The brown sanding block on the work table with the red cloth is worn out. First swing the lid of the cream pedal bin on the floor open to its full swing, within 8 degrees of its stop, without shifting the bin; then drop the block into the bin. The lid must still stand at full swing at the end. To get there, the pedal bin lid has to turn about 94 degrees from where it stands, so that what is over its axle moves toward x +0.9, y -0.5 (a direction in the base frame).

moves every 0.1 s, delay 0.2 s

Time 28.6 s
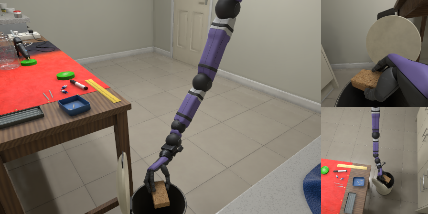C528 R499690423515565426409479463055t515511623i521575623m504587623r488582619l472579607e552607517

Ri500515499m500507500r500509500
Rt500496499m500502499l500508497
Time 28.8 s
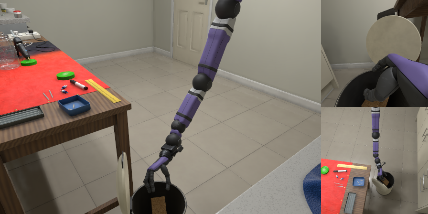C528 R499690423515565426409479463060t515508623i521579623m504589623r487585620l472582606e552607517

Rm500497499l500504498
R500500501t500496500i500504499m500501500r500504500l500505498
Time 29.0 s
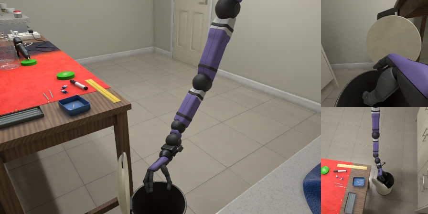C528 R499690423515565426409479463075t515503622i521591622m504595623r487592620l472590604e552607517

R503494505t500488500i500511497m500511500r500512500l500508496
R507487511t500488500m500512500r500510501l500508496
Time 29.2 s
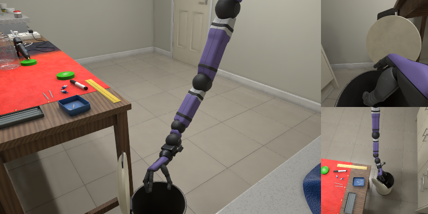C528 R499690423515565426409479463075t515503622i521593622m504593623r487593620l472592603e552607517

R513479519l499506497
R516473523r500503499
